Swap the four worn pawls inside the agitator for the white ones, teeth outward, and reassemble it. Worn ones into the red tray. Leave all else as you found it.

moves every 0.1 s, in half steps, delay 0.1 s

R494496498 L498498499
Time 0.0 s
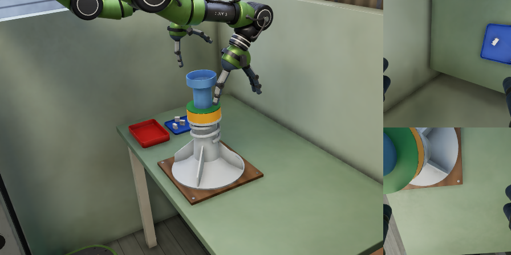C528 R526615514500600500589500546126t500425646i512574647m488574647e470529482 L495610616543588522422548460126t500575645i512426647m488426647e407548571

hold
hold
hold
R494496495
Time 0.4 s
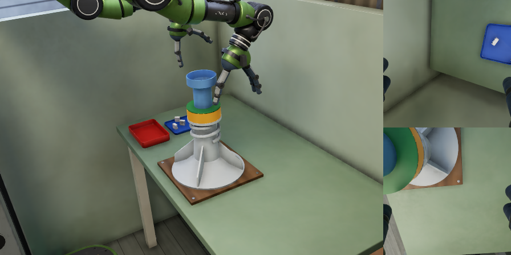C528 R526615514500600500589500546126t500425646i512574647m488574647e471528482 L495610616542588522422548460126t500575645i512426647m488426647e407547571

hold
hold
hold
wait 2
B501500496
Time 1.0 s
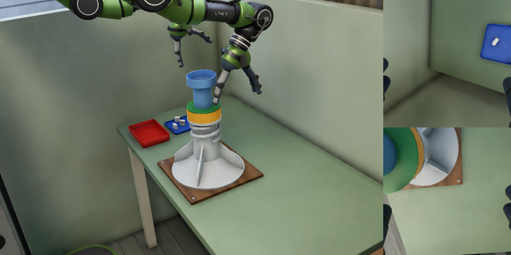C528 R526615514500600500589500546126t500425646i512574647m488574647e471529482 L495610616542588522422548460126t500575645i512426647m488426647e407547571

B503500486
L497498498 B506500471
B509501457
B512501445
